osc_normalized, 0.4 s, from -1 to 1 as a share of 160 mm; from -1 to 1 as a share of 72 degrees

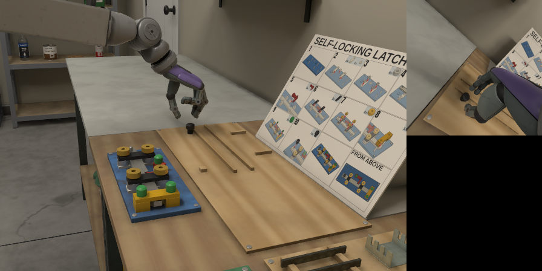R 196 792 60, 0 0 -100, 45 90 0, 31, tips 15 24 122, 24 70 123, 7 70 123, -9 32 78, -18 32 70. Base. Camera 919 89 376, -64 68 -35, 72 69 3

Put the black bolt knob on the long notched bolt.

[0.010, 0.052, -0.182, -0.001, 0.000, 0.007, 0.42, -0.001, 0.026, 0.000, 0.000, -0.009, -0.004, 0.000, -0.028, 0.000, 0.000, 0.000, 0.000, 0.000, 0.000, 0.000, 0.000, 0.000, 0.000]
